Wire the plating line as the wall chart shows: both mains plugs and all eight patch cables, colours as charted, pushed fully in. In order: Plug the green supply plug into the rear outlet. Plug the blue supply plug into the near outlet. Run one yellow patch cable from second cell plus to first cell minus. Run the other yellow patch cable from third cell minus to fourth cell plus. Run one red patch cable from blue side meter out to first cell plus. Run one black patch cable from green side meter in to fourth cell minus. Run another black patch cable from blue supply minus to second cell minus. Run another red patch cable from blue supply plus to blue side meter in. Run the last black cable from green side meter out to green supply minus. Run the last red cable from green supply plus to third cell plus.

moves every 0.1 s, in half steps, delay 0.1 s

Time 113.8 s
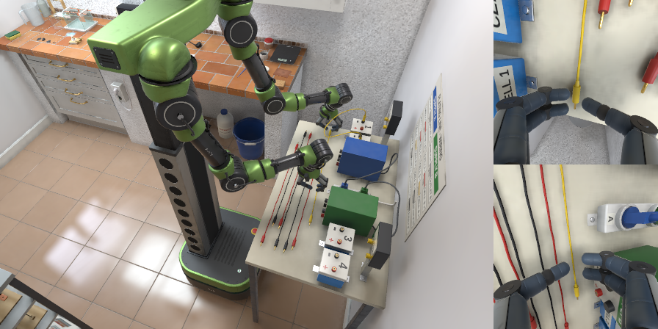C549 R560777456531595490590467471015t500483630i512516630m488516631e476717431 L595786556519598494407520531016t500517630i512484631m488484630e517716533

L498502499
hold
hold
hold
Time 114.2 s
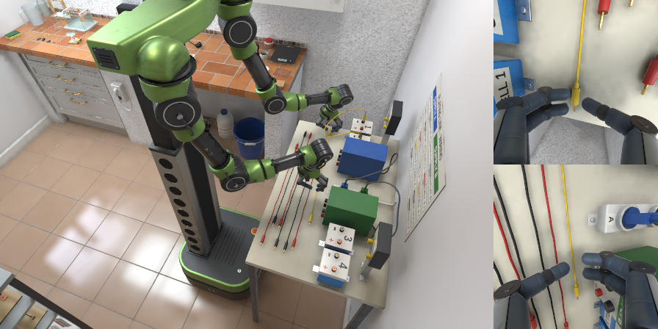C549 R560777456531595490590468471015t500483630i512516630m488516631e476717431 L595786556518598494407519532016t500517630i512484631m488484630e518716533

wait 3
L498496499
hold
hold
L501502498501500507500
L503508499505500515500
L505518498509500525500
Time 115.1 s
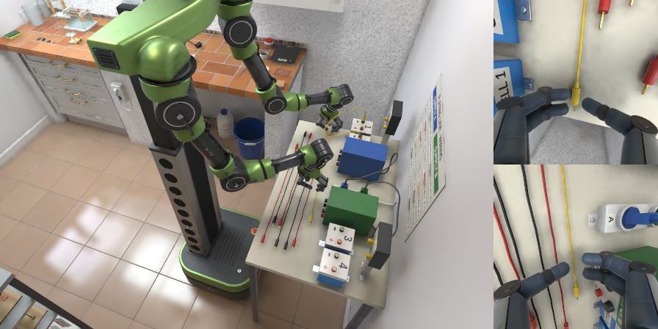C549 R560777456531595490590468471015t500483630i512516630m488516631e476717431 L595786556517598494407518532016t500517630i512484631m488484630e518715533

L505526498511500531500
L505528498509500525500
L501526498
L498520499501500507500
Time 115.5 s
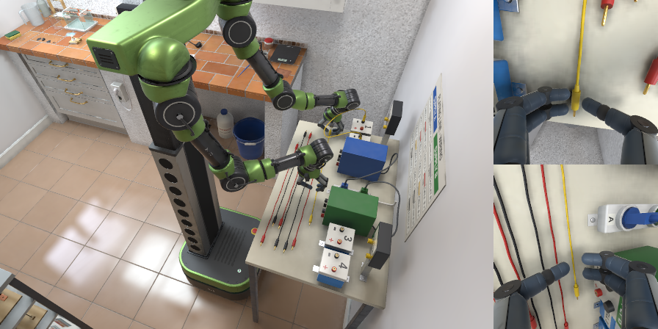C549 R560777456531595490590468471015t500483630i512516630m488516631e476717431 L596790556503600499405503532016t500517630i512484631m488484630e529710534

L496514500
L496508498
hold
hold
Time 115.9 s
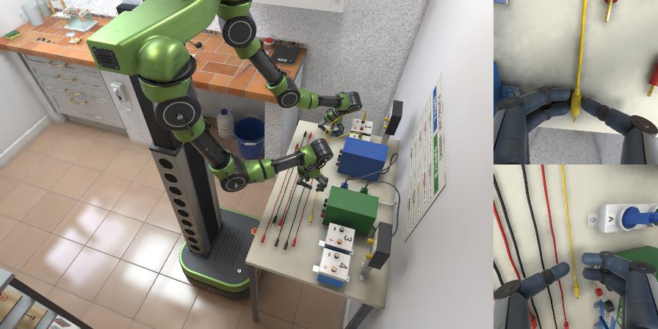C549 R560776456531595490590468471015t500483630i512516630m488516631e476717431 L596793556500600500405500532015t500516629i512484631m488484630e533708535

L498506499500500500500t500498501i500504500m500504500
Lt500497501i500505500m500505500
hold
Lt500502501i500505500m500505500
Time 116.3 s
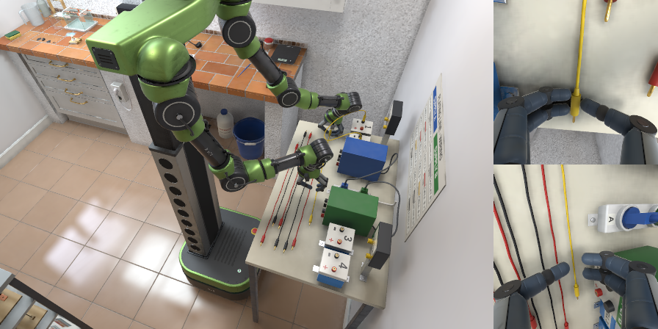C549 R560777456531595490590468471015t500483630i512516630m488516631e476716431 L596793556499600500405500532010t500514628i512486630m488486630e533708535

Lt500499500i500501499m500501499
Lt500494497i500505497m500505497
Lt500488493i500507495m500507495
Li500508495m500508495
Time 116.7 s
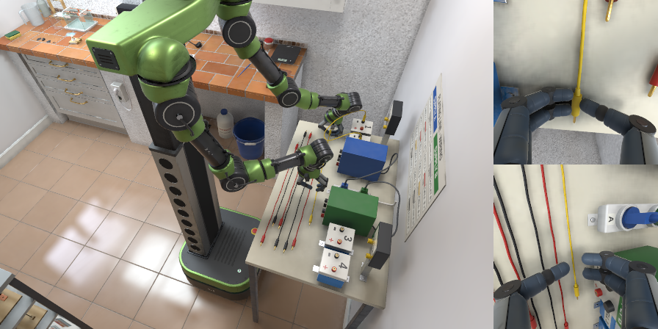C549 R560777456531595490590468471015t500483630i512516630m488516631e476717431 L596793556500600500405500532007t500512627i512489629m488489629e533708535

Li500508496m500508496
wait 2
L496498498499500497500t500487492i500511495m500511495
L496492498498500495500
L496484500496500490500m500511494
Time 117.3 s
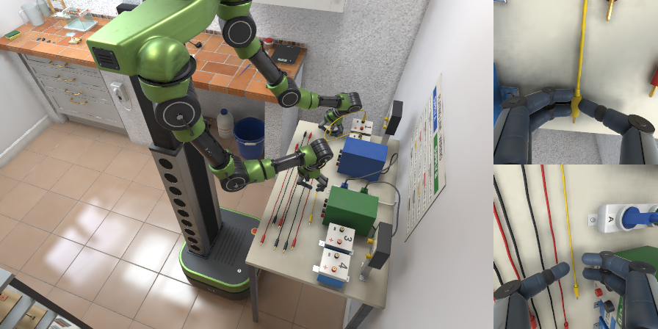C549 R560777456531595490590468471015t500483630i512516630m488516631e476717431 L596793556500600500405500532006t500511626i512489629m488489629e532709535

R496500498 L496474505495500485500t500487492i500512494m500512494
R496504498501500503500 L501468520494500482500
R499510497502500505500 L508470538496500483500
R501516498503500510500 L519478560
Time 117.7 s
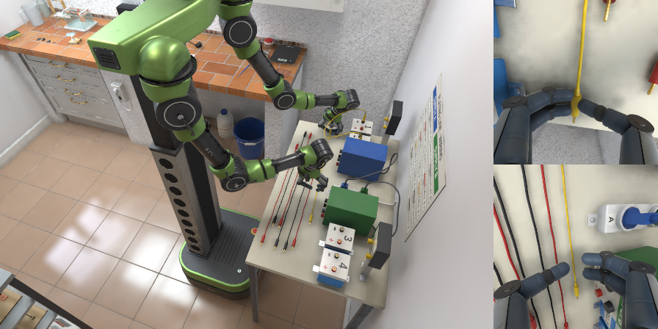C549 R560777456530595490590468471015t500483630i512516630m488516631e477716431 L596790557508600497406508532005t500511626i512489630m488489630e526712535

R503522497504500512500 L525488577500500496500
R503524497505500513500 L531492588500500500500
R504524495505500515500 L530494590
R504526495507500516500 L527494582501500503500
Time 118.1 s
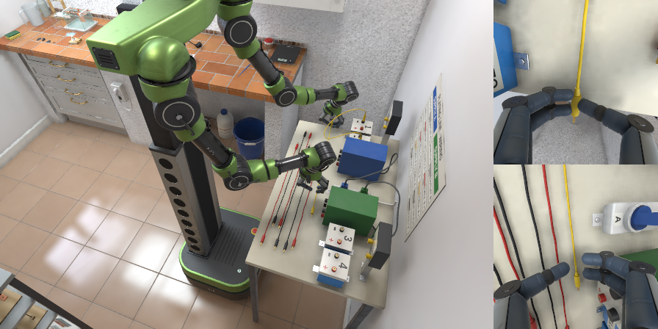C549 R561780456525597492592474470015t500483630i512516630m488516631e480715432 L600788568511599496406511532005t500511626i512489630m488489630e530709539

R504524495506500518500 L521494569
R502522496506500518500 L514494549
R502518496507500516500 L509494532
R502514496504500512500 L504494517
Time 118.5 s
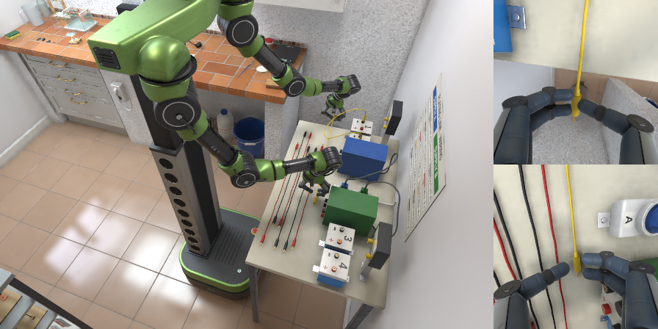C549 R562785455514599495594485470015t500483630i512516630m488516631e488712432 L605788580509599496406510532005t500511626i512489630m488489630e540701547

R499508497503500508500
R498504499
hold
L496498500i500513493m500512493
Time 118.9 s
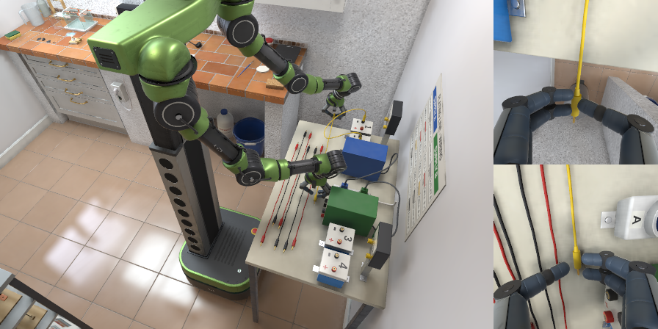C549 R562786455510599497595489470015t500483630i512516630m488516631e490710432 L605787582509600497406510532005t500511626i512489630m488489630e540700548

hold
hold
hold
R501506498501500507500
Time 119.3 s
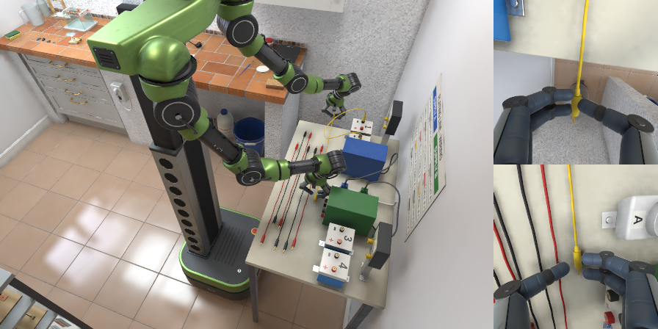C549 R562786455510599497595490469015t500483630i512516630m488516631e491710432 L605787582509600497406510532005t500511626i512489630m488489630e540700548

R503514497504500512500
R506522496507500516500
R506528496507500516500
R503526497
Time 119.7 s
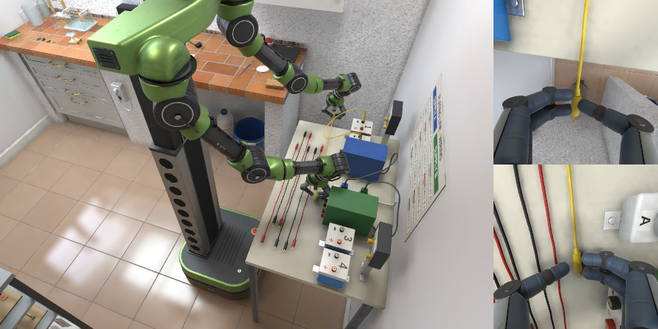C549 R563789455504600499595496469015t500483630i512516630m488516631e495707433 L605787582509600497406510532005t500511626i512489630m488489630e540700548

R499522497
R496518498501500503500 Lt500488493i500513492m500513492
R494514498 L496496498
R496508498
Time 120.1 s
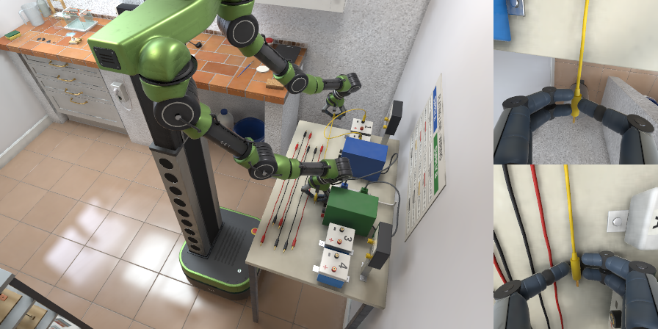C549 R563793455499600500595501469015t500484629i512516630m488516631e501703433 L605787582509600497406510532005t500511627i512489630m488489630e540700548

Rt500499501
Rt500504501i500495500m500495500
hold
Rm500495500
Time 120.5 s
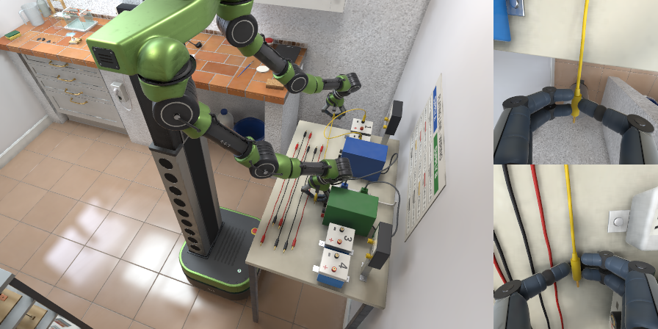C549 R563793455499600500595501469011t500486628i512514630m488514631e503702434 L605787582509599497406510532005t500511627i512489630m488489630e541700548

Rt500499501i500501500m500499500
Rt500503498i500497498m500497498
Rt500508495i500493496m500493496
Rt500512493i500490495m500491495
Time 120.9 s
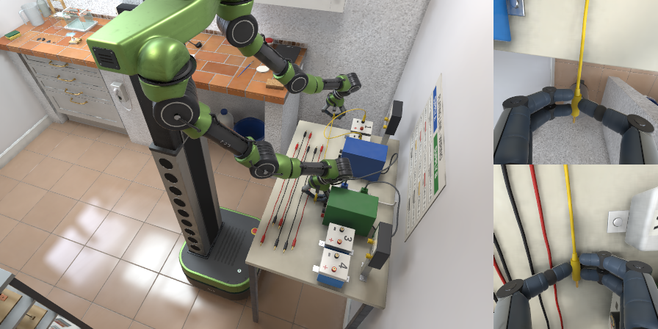C549 R563793455499600500595501469008t500487628i512513630m488512630e503702434 L605787582509599497406510532005t500511627i512489630m488489630e541700548

Rt500511494
Rm500491496
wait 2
R496498500500502500500t500513492i500489494m500489494
R496492500t500513491i500488494m500488494
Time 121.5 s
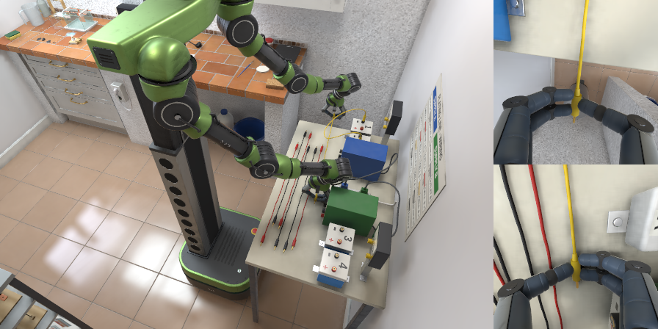C549 R563793455500600500595500469006t500489627i512512629m488511629e503702433 L605787582509600497406510532005t500511627i512489630m488489630e541700548

R495476502499504497500
R497460503497504490500t500513491
R495446507493502480500
R494442508492502471500 L494494500502504501500
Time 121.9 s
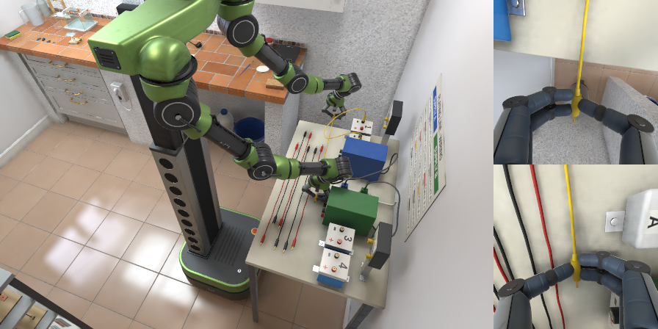C549 R563791455501600500595499468005t500489627i512512630m488511630e499705433 L605788582509600497406510532005t500511627i512489630m488489630e541700548

R495440511494504467500 L487486501505512504500
R501442513500508468500 L480476501508522506500
R507442516508510471500 L472466499513530510500
R510442517515512474500 L466456499517538511500
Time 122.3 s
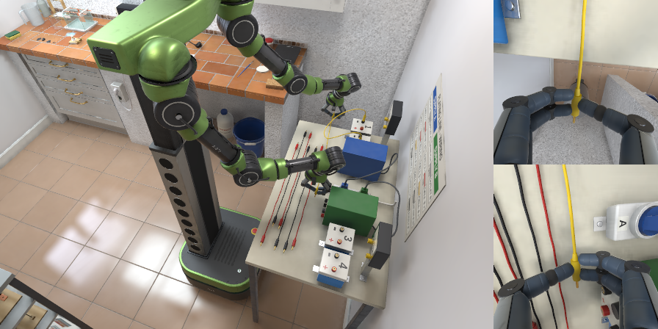C549 R563782457517599496592483466005t500489627i512512630m488511630e487712432 L604786582508600498407508537005t500511627i512489630m488489630e539702547

R510440517521514476500 L460446497521542513500
R509438515523514477500 L455440494522544515500
R503438510524514479500 L451434487525542517500
R498438504524512479500 L451430482527542518500
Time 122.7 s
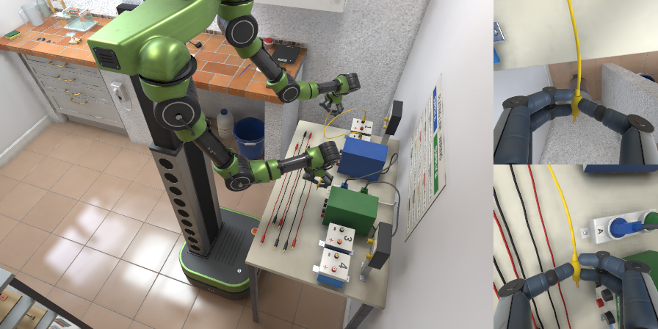C549 R566771460532595505586474456005t500489627i512512630m488511630e478716430 L598777582501600508419496559005t500511627i512489630m488489630e529710539

R495440496525510482500 L452428474527542518500t500488494i500513491
R492444488525510482500 L455426468529540518500
R489450480524508484500 L458428461530540517500
R485456474521508485500 L461430454530540517500
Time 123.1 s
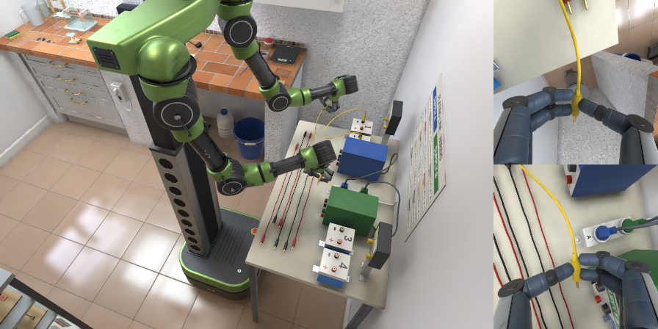C549 R566763460540591514581472449005t500489627i512512630m488511630e473718427 L591768579496598521433481572005t500512627i512489630m488489630e521714534

R483460467521508487500 L463432448530540517500
R481464462519506486500 L466436445532540517500
R479470457518506488500 L468440441533538516500
R476474453518504488500 L471444438534538516500
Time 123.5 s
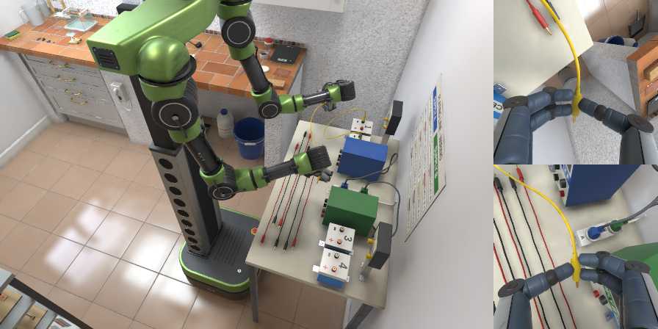C549 R564756456548585522577472442005t500489627i512512630m488511630e466720424 L586757572494592538453463580005t500512628i512490629m488489630e511718528

R476478449517504490500 L472446437534538516500
R475482446515504489500 L475450434534538516500
R473486444515506489500 L474456433533536516500
R473488444515506491500 L476460432533536516500
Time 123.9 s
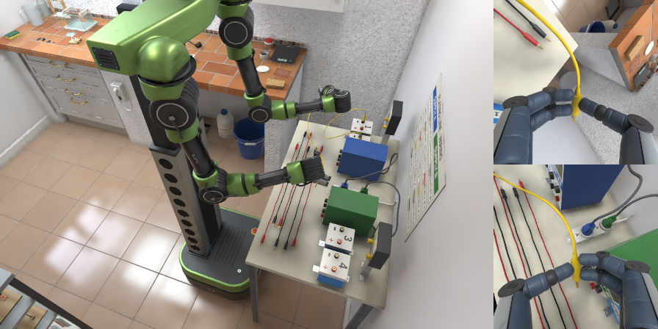C549 R561752449553580529574473438005t500489627i512512630m488511630e459721422 L582748563496583556474445579005t500512628i512490629m488490630e503720524

R473490444515506491500t500513493i500487493m500488493 L477464430533536516500
R473492444513506490500 L478466428534536516500
R473496444513506490500 L477470426534536516500t500487492i500512493
R473496444513506490500 L477472426534536516500
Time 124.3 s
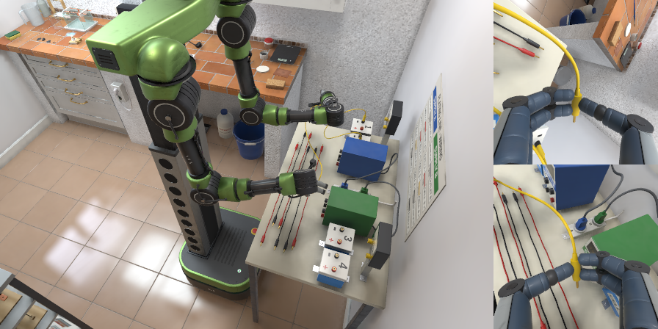C549 R557751440558574533570475433005t500489627i512511630m488511630e453722421 L578742552501571570495430571005t500512628i512490629m488490630e495721522

R473498444513506490500 L475476425534536516500
R475498444513506490500 L475478425535538514500
R475500444513508490500 L473480424533538514500
R477500445511508489500 L472482421533538514500
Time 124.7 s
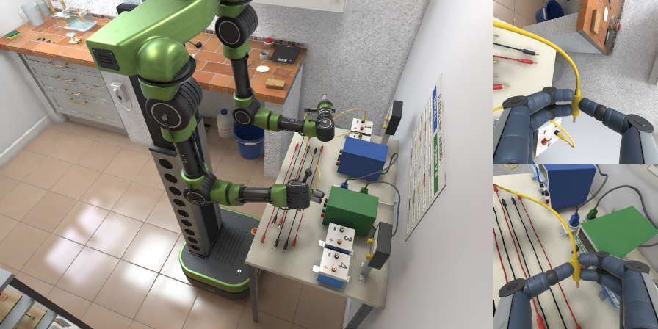C549 R553750431563568537567476429005t500489627i512511630m488511630e448722421 L575737540511557581514418556005t500512628i512490629m488490629e489722523

R477500445511508489500 L472482421533536516500
R479500446511508489500 L472484421533536514500
R481500447513510490500 L470484421533536514500
R483500446513510490500 L470484421533538514500
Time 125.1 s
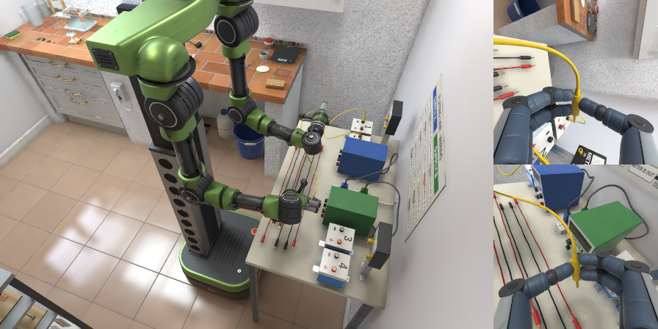C549 R550750422568562538562478425005t500489627i512511630m488511630e445722422 L571734528524543587531412535005t500512628i512490629m488490629e484722526

R485502446511510489500 L470484421533538516500
R487502447512510487500 L468484420533538516500
R489502448512510487500 L471484419533538516500
R492502447512512487500 L471484417533538516500
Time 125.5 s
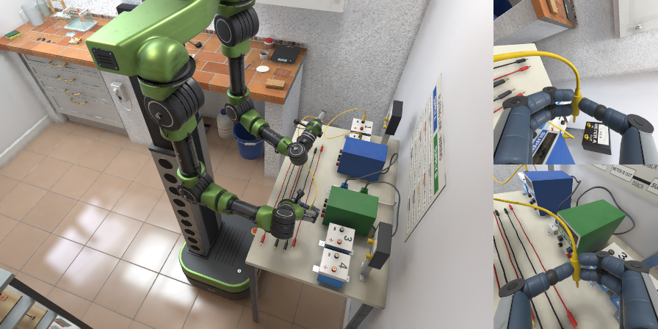C549 R548750413574556538557479421005t500489627i512511630m488511630e444722423 L567732515540530587543410511005t500512628i512490629m488490629e481722529

R494502446512512487500 L474482416533538516500t500486491
R497502445512512487500 L475482414533538516500
R499502445512512487500 L476482410533538516500
R501500446511512485500 L479482409533538516500
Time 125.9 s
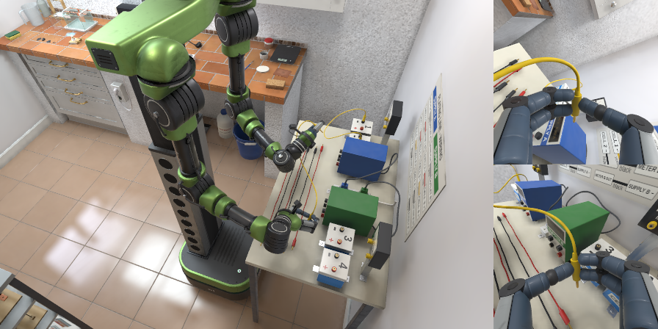C549 R548751403580547537550482415005t500489627i512511630m488511630e445722422 L563728499557518580551416482005t500512628i512490629m488490629e481722532

R505500446511512485500 L483482404533538516500
R507502447511512485500 L485482401533536514500
R511502448511512485500 L489484396534536512500
R512502449510512487500 L491488390534538512500
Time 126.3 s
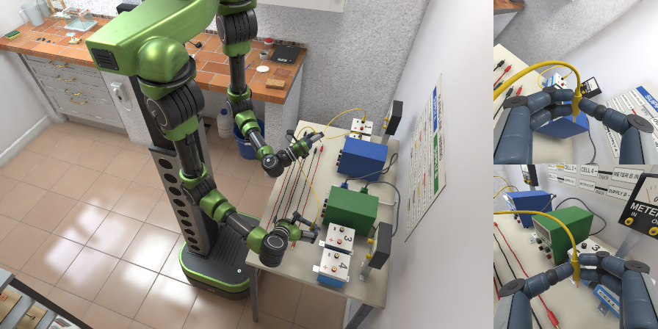C549 R549751395586538535543483411005t500489627i512511630m488511630e448722420 L561725483571509570551426457005t500512628i512490629m488490629e482722531

R515500448511510485500 L495492386537538511500
R514500450511510485500 L497496380537538511500
R517500449512510486500 L502504373536538508500
R520500452512512486500 L506510369536536508500
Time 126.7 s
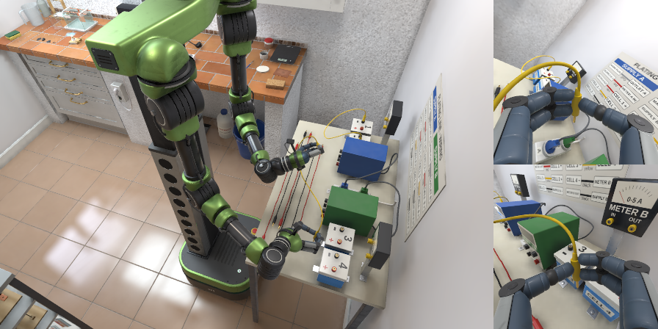C549 R551751387590530532538485408005t500489627i512511630m488511630e450722417 L561724467582502557546438437005t500512628i512490629m488490629e484722528

R522500451511512485500 L512520366536536506500
R523500453511512485500 L517528364538536507500i500511494m500512493
R525500456511510485500 L523538365538534507500
R524500458512510486500 L527546366538534507500
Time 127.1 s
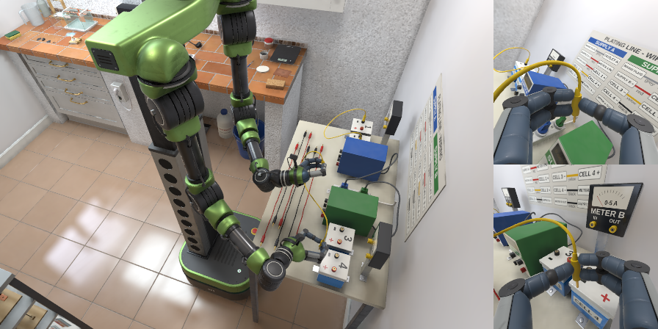C549 R555751379594520528531489406005t500489627i512511630m488511630e454721412 L563726445591496540534454418005t500512628i512490629m488490629e486722520

R524498458512510486500 L534556371536532508500
R524500458511512485500 L538564375537530511500
R526500459510512487500 L542572381536528513500
R525500460510512487500 L546578389537528515500
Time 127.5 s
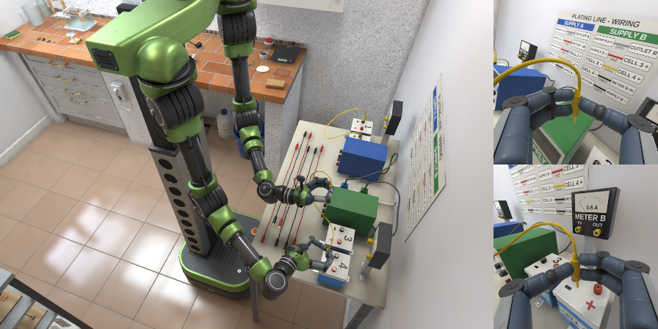C549 R559751371597510523524493403005t500489627i512511630m488511630e459720405 L569736421598493521519476405005t500512628i512489629m488490629e490720505

R523502464509512489500 L547582402535526514500
R519506469509512489500 L542580418531522515500
R514512477 L532570444523516512500
R508516486504506495500 L520554467513510510500t500485489i500512493
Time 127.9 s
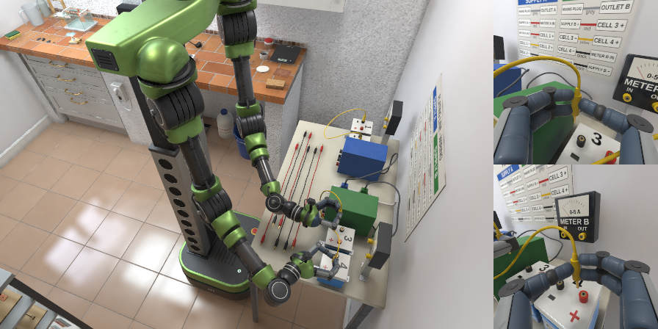C549 R563751365598503518518497402005t500489627i512511630m488511630e461719402 L575747406600496508508494401005t500512628i512489629m488490629e494717495

R502514494 L510534487
R500510500 L505520498
R499504502500500500500 L502508501
R498502504
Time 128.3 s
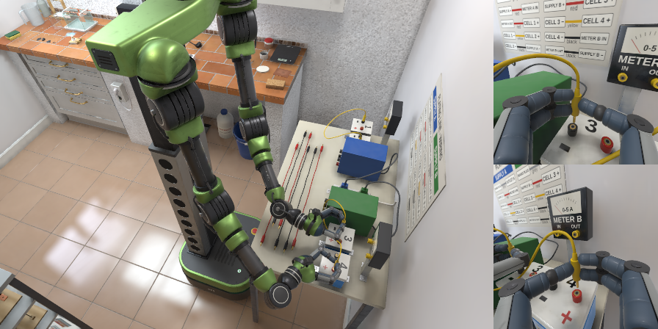C549 R564754363599501516516498401005t500489627i512511630m488511630e463718399 L578754401600500504504500400005t500511627i512489629m488489630e497714490

hold
hold
hold
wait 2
R500498504 L500498506
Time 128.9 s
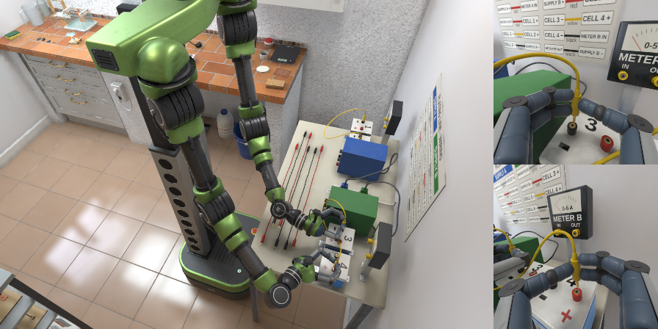C549 R564754363599501516516498401005t500489627i512511630m488511630e463718399 L578755401600500504504500400005t500511627i512489629m488489630e497714489

R500498506
L500500506
hold
hold
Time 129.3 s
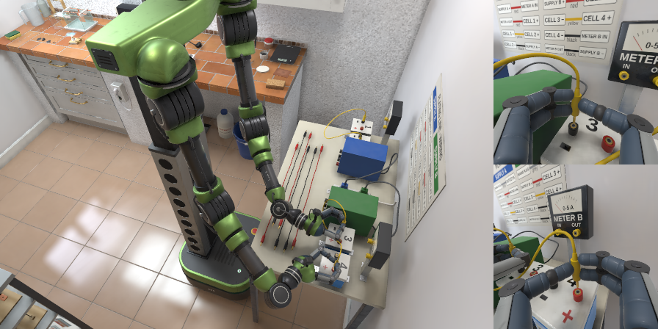C549 R564755364599501516516498401005t500489627i512511630m488511630e463718399 L578755402600500504504500400005t500511627i512489629m488489630e497714490

L498498504
hold
Rt500513492i500487492m500488494
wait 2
R501502503 L501502503
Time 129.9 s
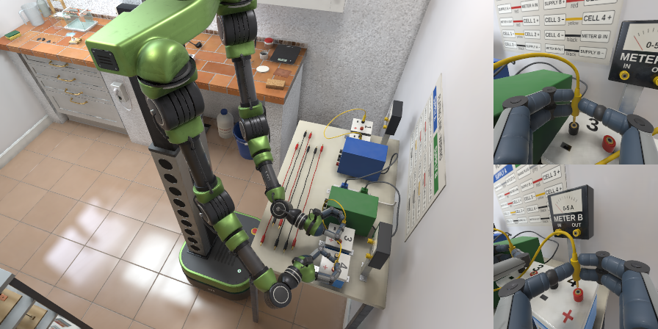C549 R564754364599501516516498401005t500489627i512511630m488511630e463718399 L578755402600500504504500400005t500511627i512489629m488489630e497714490

R501506503501500498500 L501504503
R501510503 L503508503503500499500
R500512504 L501510503
R500514504 L501510503
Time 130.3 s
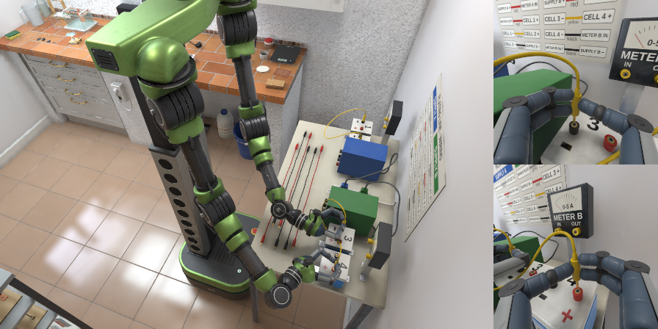C549 R565756364599500516516499401005t500489627i512511630m488511630e464717399 L579756402600500504504501400005t500511627i512489629m488489630e497714489

R498512504 L499510502
R498514504 L499512502
R499514502 L499514502
R499516502 L498516504
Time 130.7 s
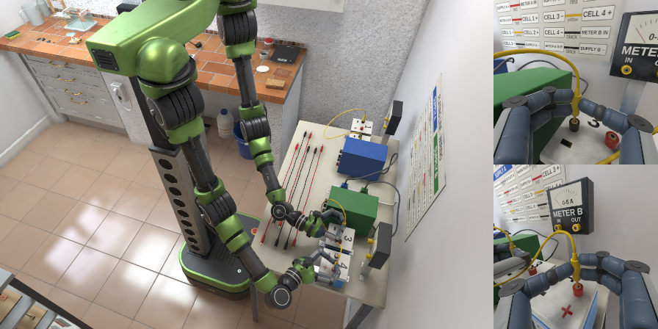C549 R565758364599500516516499401005t500489627i512511630m488511630e465717398 L579758402600500504504501400005t500511627i512489629m488490629e498713487

R498518504 L500520504
R498522504 L500522504
R501522503 L500524504
R501522503 L498522504
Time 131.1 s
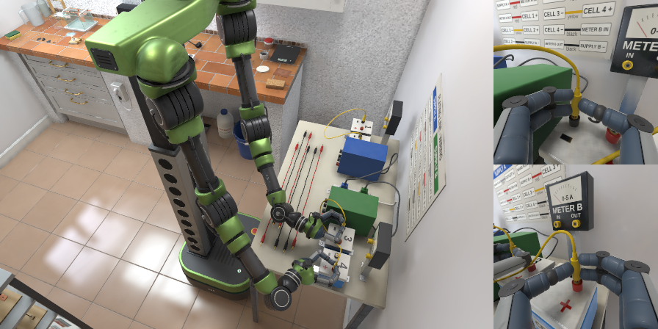C549 R565760364599499516516498401005t500489627i512511630m488511630e467716395 L579760402600499504504501400005t500511627i512489629m488489629e499711484

R500522504 L498522504
L500522504
R501514503
hold
